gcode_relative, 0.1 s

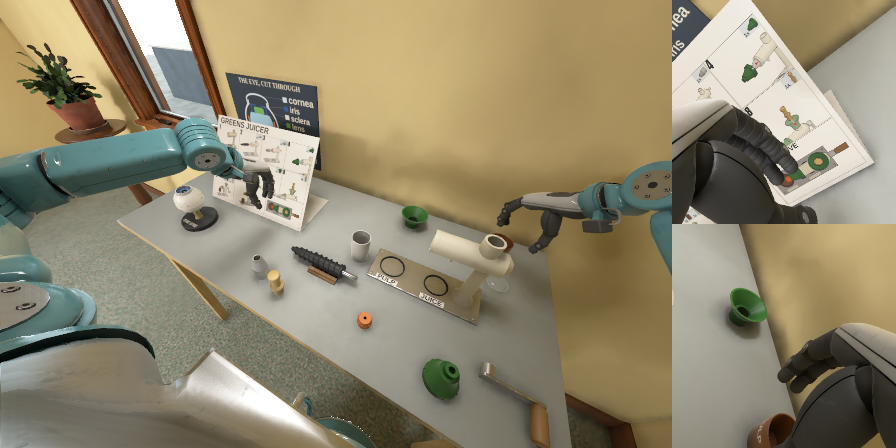R 630 -168 171, 0 0 -100, 73 68 0, 70, tips 15 4 124, 21 89 125, 4 89 125. L 460 431 172, 0 1 -100, -98 -19 0, 32, tips 15 -23 125, 21 -70 125, 4 -70 125. Base. Camera 128 38 544, 63 33 -70, 46 -89 0

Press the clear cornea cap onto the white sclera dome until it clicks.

T1 G91 G1 X-4.4 Y-8.4 Z-20.7 A0.0 B0.0 C-0.2 S69.8
